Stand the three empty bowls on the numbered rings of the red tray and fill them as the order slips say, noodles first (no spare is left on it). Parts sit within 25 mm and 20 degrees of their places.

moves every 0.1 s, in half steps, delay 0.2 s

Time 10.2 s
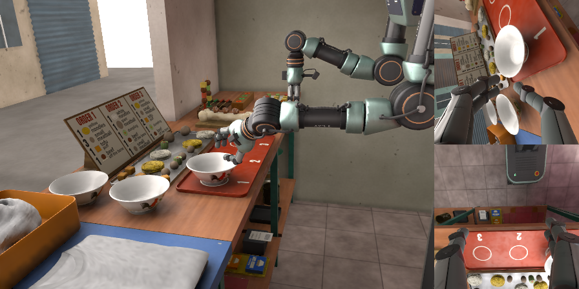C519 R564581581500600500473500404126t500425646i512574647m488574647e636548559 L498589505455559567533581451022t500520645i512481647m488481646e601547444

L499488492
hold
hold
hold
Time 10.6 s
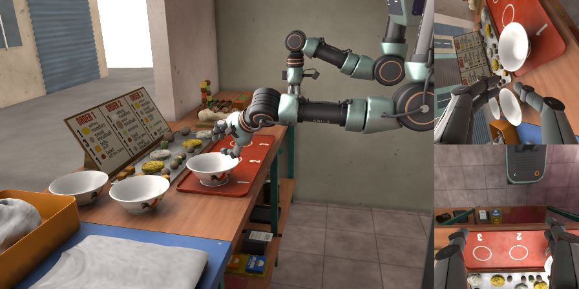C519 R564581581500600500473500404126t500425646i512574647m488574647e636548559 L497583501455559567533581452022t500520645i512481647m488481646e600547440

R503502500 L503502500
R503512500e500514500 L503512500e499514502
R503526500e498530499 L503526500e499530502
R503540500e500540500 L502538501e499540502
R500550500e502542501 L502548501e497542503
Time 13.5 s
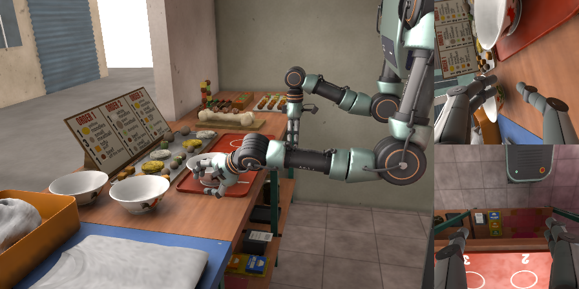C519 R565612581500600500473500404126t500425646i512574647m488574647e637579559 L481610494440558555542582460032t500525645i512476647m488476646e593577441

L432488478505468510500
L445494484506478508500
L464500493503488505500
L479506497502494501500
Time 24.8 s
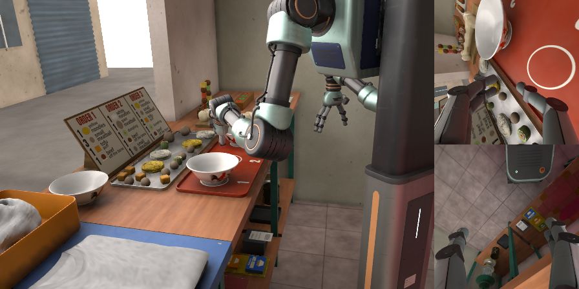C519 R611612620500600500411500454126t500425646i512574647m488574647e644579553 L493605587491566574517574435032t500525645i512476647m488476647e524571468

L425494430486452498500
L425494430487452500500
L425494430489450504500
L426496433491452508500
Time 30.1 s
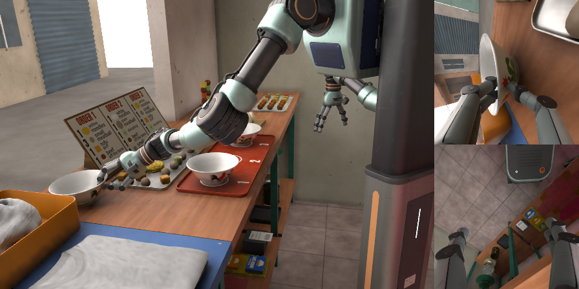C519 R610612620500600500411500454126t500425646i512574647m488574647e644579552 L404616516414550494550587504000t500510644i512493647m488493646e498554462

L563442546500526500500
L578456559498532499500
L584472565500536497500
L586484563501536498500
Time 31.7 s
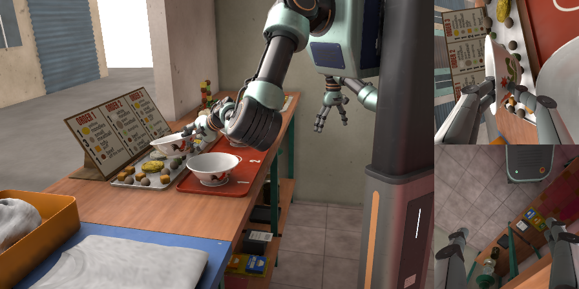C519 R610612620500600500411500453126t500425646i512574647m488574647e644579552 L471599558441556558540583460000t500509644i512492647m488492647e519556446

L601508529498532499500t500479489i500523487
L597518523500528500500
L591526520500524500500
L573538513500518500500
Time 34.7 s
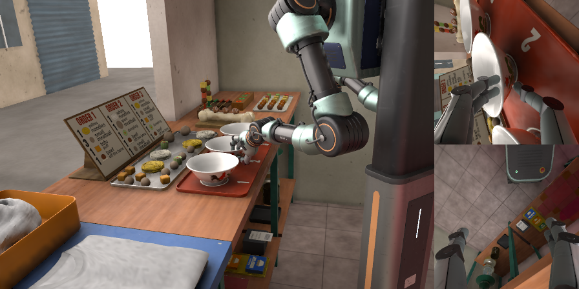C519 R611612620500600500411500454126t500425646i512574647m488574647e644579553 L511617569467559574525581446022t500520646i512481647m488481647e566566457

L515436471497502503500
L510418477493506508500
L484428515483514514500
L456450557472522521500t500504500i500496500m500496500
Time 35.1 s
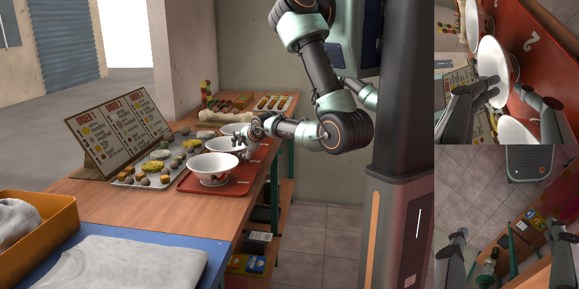C519 R611612620500600500411500454126t500425646i512574647m488574647e644579553 L513610565467559573524580445022t500520646i512481647m488481646e568563453

L437474586465530525500t500512500i500488500m500488500
L435492591462532526500t500520500i500480500m500480500
L433498593462534526500t500524500i500475500m500475500
L437500588462536523500t500526500i500473500m500473500
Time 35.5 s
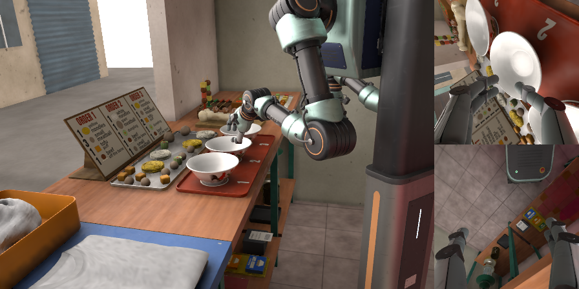C519 R611612620500600500411500454126t500425646i512574647m488574647e644579553 L506599574469568567504571430031t500525646i512477647m488477647e558572465

L437500586463538521500
L434498589463540521500t500510499
L437498588465540520500i500496499
L437498591466540518500
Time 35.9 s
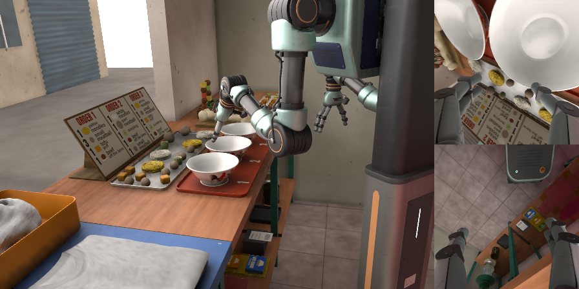C519 R611612620500600500411500453126t500425646i512574647m488574647e644579552 L491600594472579554472547416089t500554646i512447647m488447647e541579494

L437502588467540514500
L438506584468540512500
L447516571472538511500
L455524564477534509500
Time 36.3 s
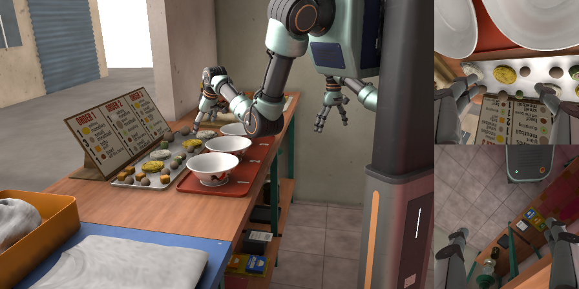C519 R611612620500600500411500453126t500425646i512574647m488574647e644579552 L478601613476589540443520421096t500557645i512443647m488444647e527572522

L465536549482524506500
L476546534489516504500
L487546518493510502500
L495536506
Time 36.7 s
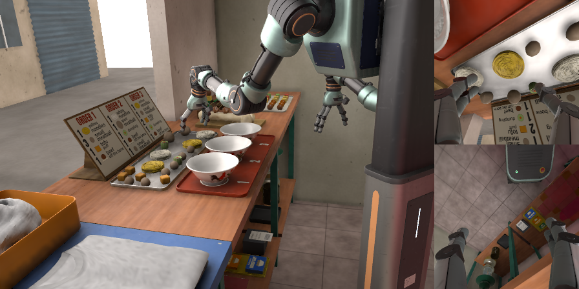C519 R611612620500600500411500453126t500425646i512574647m488574647e644579552 L468606627479593529424503435096t500557645i512443647m488444647e518560540

L500520500
L501506498502500501500
hold
hold
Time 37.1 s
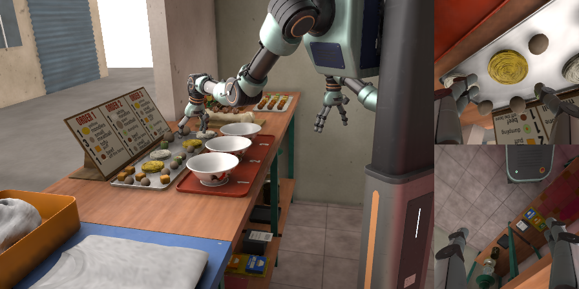C519 R611612620500600500411500454126t500425646i512574647m488574647e644579552 L465614630479594526421500438096t500557645i512443647m488444647e517556544

L503510497
L502526494
L504536493
L502538494t500493500i500504500m500504500
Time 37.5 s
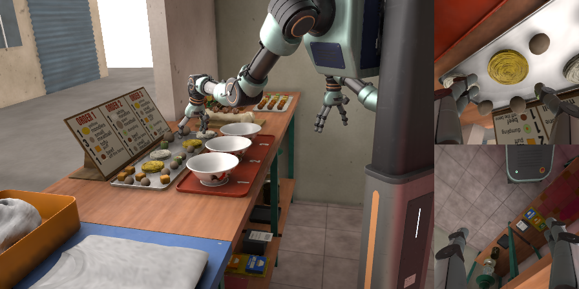C519 R611612620500600500411500454126t500425646i512574647m488574647e644579552 L466616630479594527421500438096t500557645i512443647m488444647e517556544

L503532497t500486500i500512500m500511500
L501520498i500512500m500512500
Lt500499500i500504500m500504500
Lt500503500m500500501
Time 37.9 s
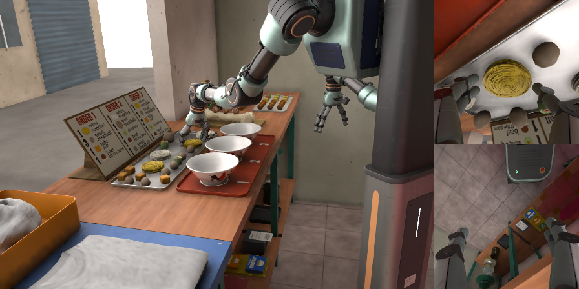C519 R611612620500600500411500454126t500425646i512574647m488574647e644579552 L466624629479594527421500438085t500551645i512448647m488448647e517556544

Lt500499500i500502500m500501500
L500500497t500498500m500502500
Lt500495500i500505500m500505499
Lt500495500i500506500m500505500
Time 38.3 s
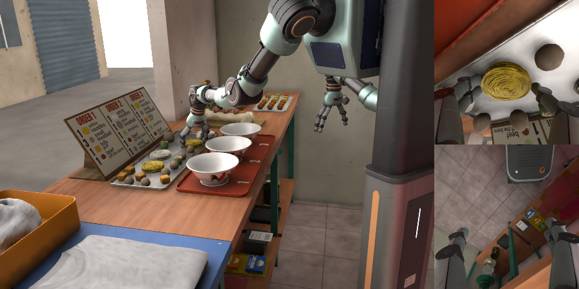C519 R611612620500600500411500454126t500425646i512574647m488574647e644579552 L466625629479594527421500438081t500550645i512451646m488451647e517555545

Lt500495500m500505500
Lt500494500m500505500
L501494498
L501482498i500505500
L507464498500502500500
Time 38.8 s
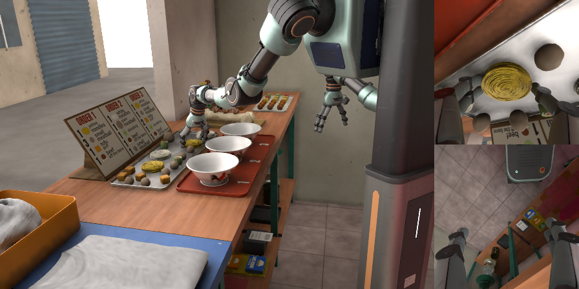C519 R611612620500600500411500453126t500425646i512574647m488574647e644579552 L466625629479594527421500438078t500549645i512453646m488453647e517555545

L517438499500510500500
L530420499500522500500
L547424498500542500500
L561436500500562500500
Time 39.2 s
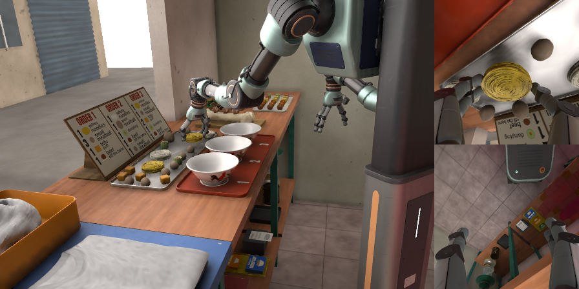C519 R611612620500600500411500454126t500425646i512574647m488574647e644579552 L468616629480594528418500442078t500548645i512454646m488453647e518557543

L571452500500570500500
L577466503500570500500
L582476502500572500500
L582484502500570500500
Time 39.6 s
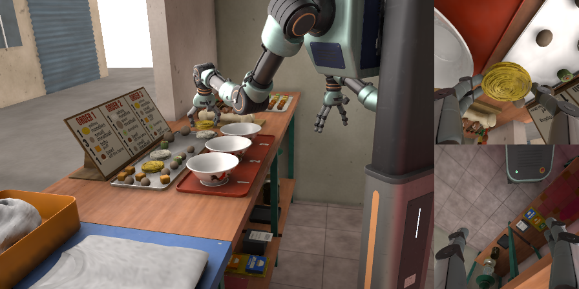C519 R611612620500600500411500454126t500425646i512574647m488574647e644579552 L481604629494594534401500483077t500548645i512454646m488453647e521561540

L585490502500572500500
L585496502500572500500
L582508502500568500500
L574522503500562500500
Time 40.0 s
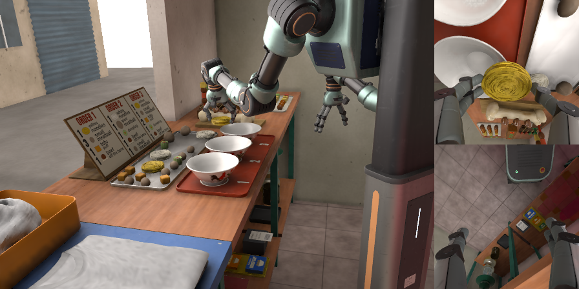C519 R611612620500600500411500454126t500425646i512574647m488574647e644579552 L500601630512594532406500535077t500548645i512454646m488454647e527562541

L560540501498548499500
L544552501500532500500
L527552499500514500500
L515546497t500496500i500503500m500503500
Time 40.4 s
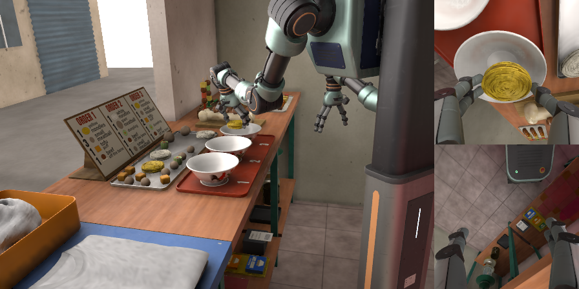C519 R611612620500600500411500453126t500425646i512574647m488574647e644579552 L514608631524594524428500569077t500548645i512454646m488454647e533562544

L507532498t500499500i500501500m500501500
L503520497t500501500i500499500m500499500
L500508497t500502500i500498500m500498500
L500502497t500502500i500497500m500497500
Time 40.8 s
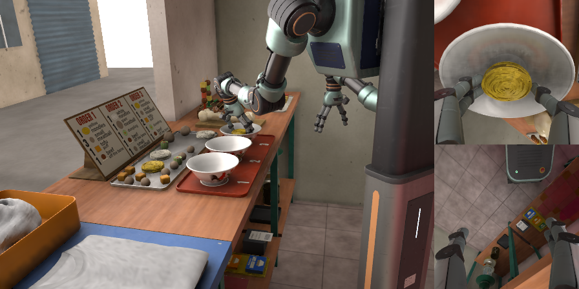C519 R611612620500600500411500453126t500425646i512574647m488574647e644579552 L517617631524594523430500572078t500549645i512454646m488453647e534562544

Lt500502500
Lt500501500i500498500
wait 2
L500480497
L494460495t500503500i500496500m500496500
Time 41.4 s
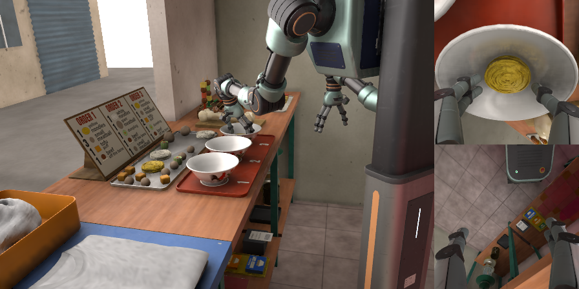C519 R611612620500600500411500454126t500425646i512574647m488574647e644579552 L517618631524594523430500572083t500551645i512451646m488450647e534562544

L472442486500498500500t500506500i500493500m500493500
L447434478500494500500t500506500
L421446469499484502500
L408470463497474500500
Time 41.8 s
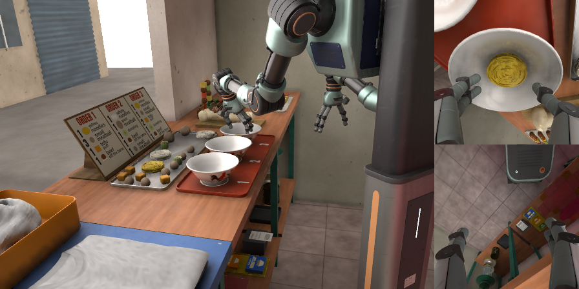C519 R611612620500600500411500454126t500425646i512574647m488574647e644579552 L515611630524594524430500571090t500554646i512447647m488447647e533562543

L398488459497468500500
L396498458499464502500
L396504458499464502500
L399506458499466502500
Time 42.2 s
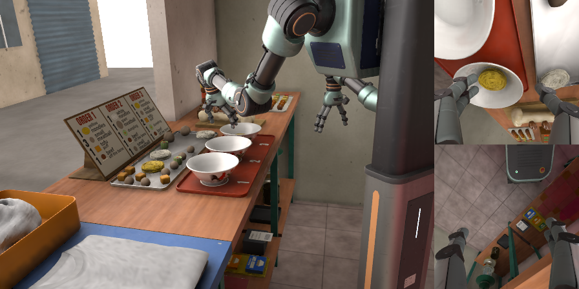C519 R611612620500600500411500454126t500425646i512574647m488574647e644579552 L496603623520595526419501558096t500557646i512444646m488444647e521562539

L396504458500464503500
L396504458502464501500
L398504459502464501500
L396506458502464501500
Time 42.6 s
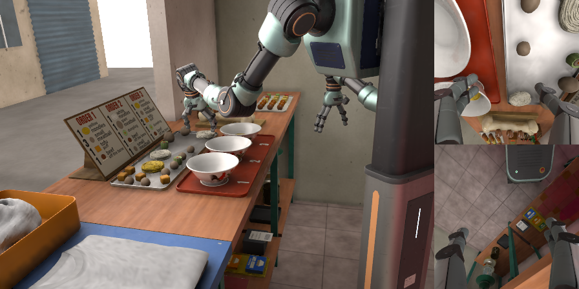C519 R611612620500600500411500454126t500425646i512574647m488574647e644579552 L473604615511595529406500535097t500558645i512444646m488444647e509561531

L401510459503466500500
L405514460503468500500
L420522468503476500500
L440528475503484500500
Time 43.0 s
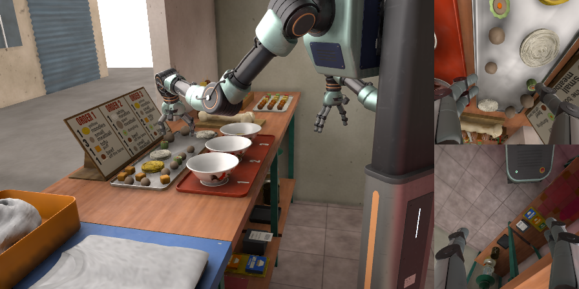C519 R611612620500600500411500454126t500425646i512574647m488574647e644579552 L451606606503595532400500510097t500558645i512444646m488444647e498557525

L463528484502492501500
L484524491
L498514496
hold
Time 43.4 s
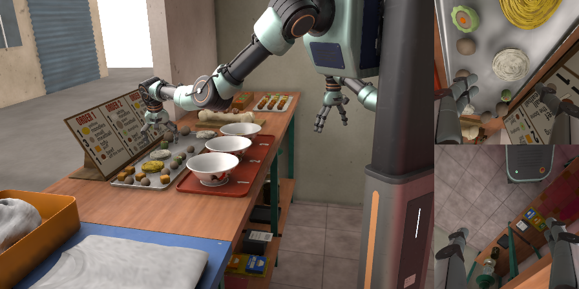C519 R610612620500600500411500454126t500425646i512574647m488574647e644579552 L436612601500594534400501496097t500558645i512444646m488444647e493552524

hold
hold
hold
hold
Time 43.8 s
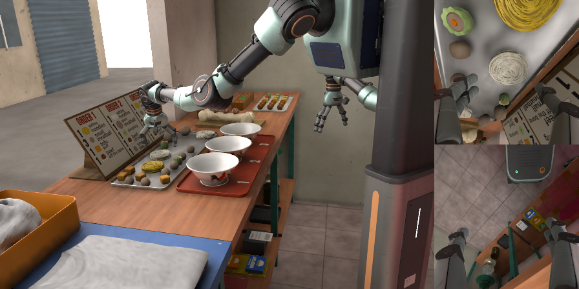C519 R611612620500600500411500453126t500425646i512574647m488574647e644579552 L436614601499594534400500496097t500558645i512444646m488444647e493552525

L504496501
hold
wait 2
L501510498
L501526498
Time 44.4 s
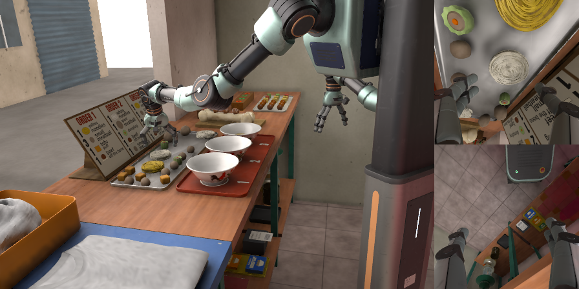C519 R611612620500600500411500453126t500425646i512574647m488574647e644579552 L436614601499594534400500496097t500558645i512444646m488444647e493552525

L503536497
L503540497t500493500i500505500m500504500
L503532500t500486500i500513500m500512500
L503518500m500512500
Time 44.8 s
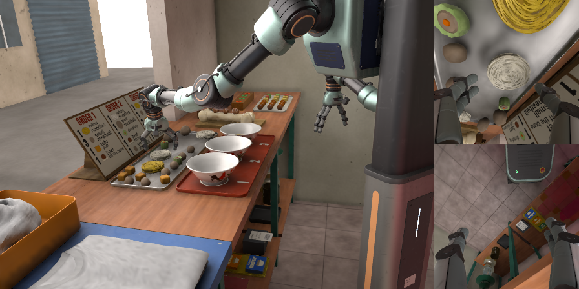C519 R611612620500600500411500454126t500425646i512574647m488574647e644579552 L436619601499594534400500496097t500558645i512444646m488444647e493551526

Lt500503500i500500501m500499500
L503502497t500501500i500502500m500499500
L503502497t500498500i500503500
Lt500495500i500505500m500504500
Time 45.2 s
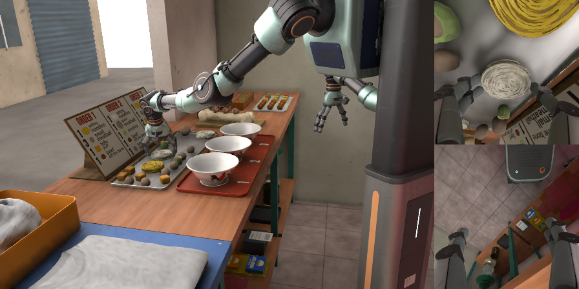C519 R611612620500600500411500453126t500425646i512574647m488574647e644579552 L436624601499594534400500496080t500549646i512451647m488452647e493550528

Lt500494500i500505500m500505500
Li500506500m500505500
hold
Lt500495500
L501494498t500494500m500504500
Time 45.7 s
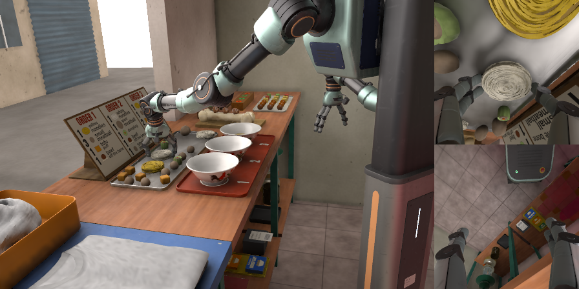C519 R611612620500600500411500454126t500425646i512574647m488574647e644579552 L436625601499594534400500496078t500549646i512453647m488453647e493550528

L504482498i500506500
L507466498
L515446495
L528430492
L549428489
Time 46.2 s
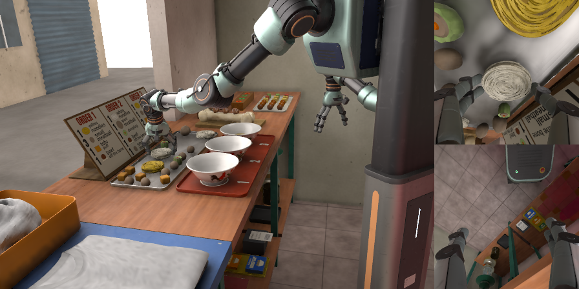C519 R610612620500600500411500454126t500425646i512574647m488574647e644579552 L436622601499594534400500496078t500548646i512454647m488453647e494552526

L568434485
L588450481
L598464479
L603476478
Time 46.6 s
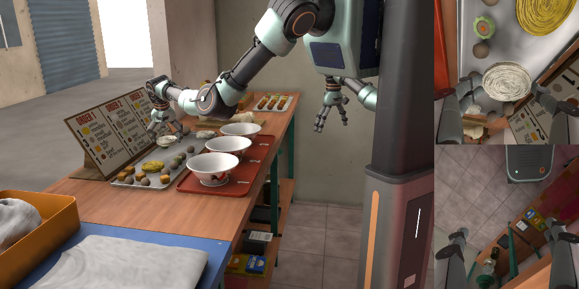C519 R610612620500600500411500454126t500425646i512574647m488574647e644579552 L445608598499594534400500496077t500548646i512454647m488454647e496558517

L605480479
L606484478
L603484478
L605488477
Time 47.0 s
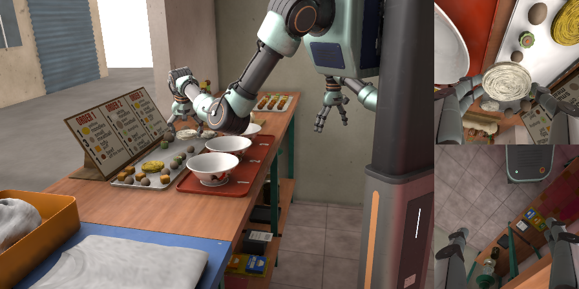C519 R611612620500600500411500454126t500425646i512574647m488574647e644579552 L466602594498594534400500496077t500548646i512454647m488454647e505567506

L603494478500500500500
L598512479
L584530482
L563546485
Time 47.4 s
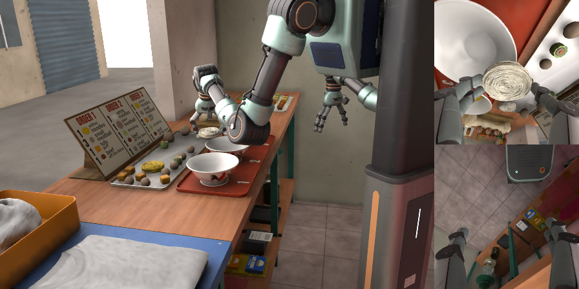C519 R611612620500600500411500454126t500425646i512574647m488574647e644579552 L488600589498594534400500496077t500548646i512454647m488454647e519574501

L540552490
L522550493
L511544496t500496500i500504500m500503500
L505534497t500499500i500501500m500501500
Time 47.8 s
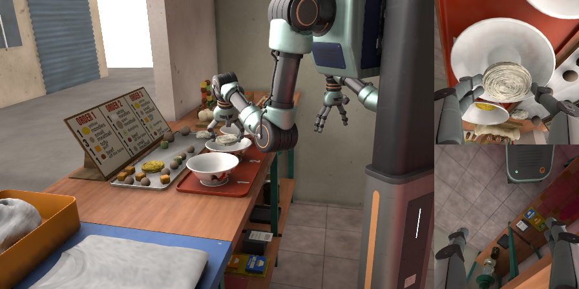C519 R611612620500600500411500453126t500425646i512574647m488574647e644579552 L502609586498594534400500496077t500548646i512454647m488454647e536578498

L501520498t500501500i500499500m500499500
L501508498t500502500i500498500m500498500
Lt500502500i500497500m500497500
Li500498500
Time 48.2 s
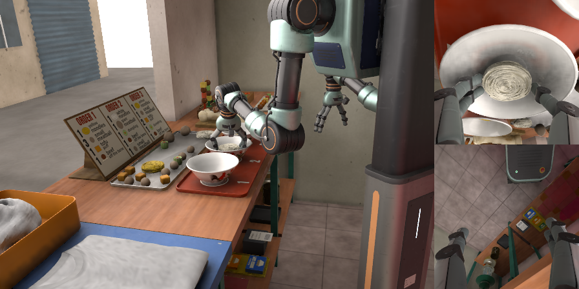C519 R611612620500600500411500454126t500425646i512574647m488574647e644579552 L503617585498594534400500496079t500549646i512453647m488453647e539579496

L501498498i500498500
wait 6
L500498497
hold
hold
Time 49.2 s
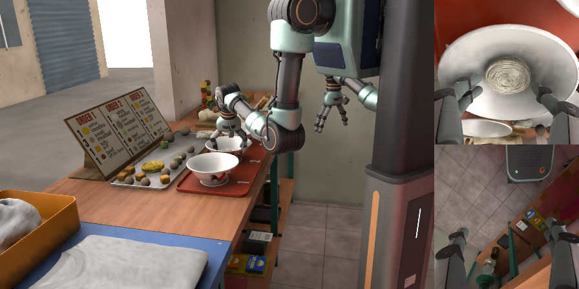C519 R611612620500600500411500454126t500425646i512574647m488574647e644579552 L504617585498594534400500496083t500551646i512450647m488451647e539579496

hold
L498482499
L491464498t500504500i500496500m500496500
L467446493498498499500t500507500i500493500m500493500
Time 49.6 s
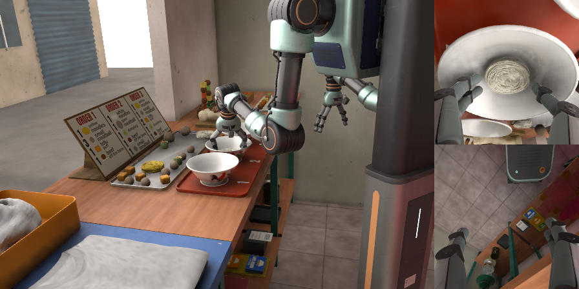C519 R611612620500600500411500454126t500425646i512574647m488574647e644579552 L503617585499594534400500496083t500551646i512450647m488451647e539579496

L441440486497494497500
L415454482491484495500t500503500
L401472480487476491500
L395488478485472490500
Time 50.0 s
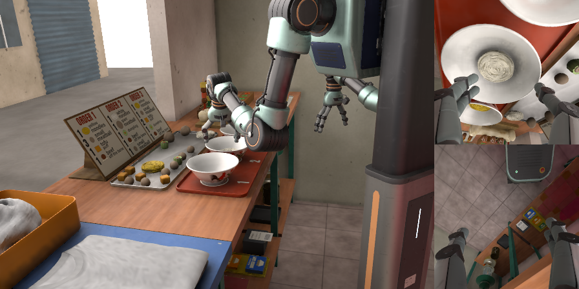C519 R611612620500600500411500454126t500425646i512574647m488574647e644579552 L494606584498595532400501493095t500557646i512444647m488445647e528577496

L395496478484472491500
L396498479484470494500
L395498478483470496500
L396500479483470496500
